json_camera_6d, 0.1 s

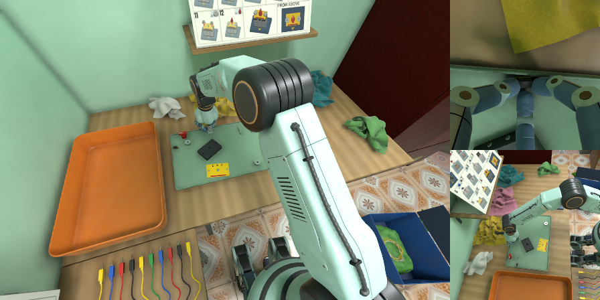R -78 -91 803, -3 50 87, 98 18 -7, 9, tips 0 -15 147, 14 9 146, -5 3 145. Base. Camera 633, 0 -56 -83
{"arm": {"position": [-0.078, -0.091, 0.803], "rotation": [0.192, -0.847, 0.496, 0.981, 0.179, -0.073], "gripper": 0.009, "thumb": [0.000, -0.015, 0.147], "index": [0.014, 0.009, 0.146], "middle": [-0.005, 0.003, 0.145]}, "base": [0.000, 0.000, 0.000]}

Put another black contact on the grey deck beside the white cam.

{"arm": {"position": [-0.076, -0.100, 0.788], "rotation": [0.192, -0.847, 0.496, 0.981, 0.179, -0.073], "gripper": 0.000, "thumb": [0.000, -0.012, 0.146], "index": [0.011, 0.006, 0.145], "middle": [-0.004, 0.002, 0.145]}, "base": [0.000, 0.000, 0.000]}
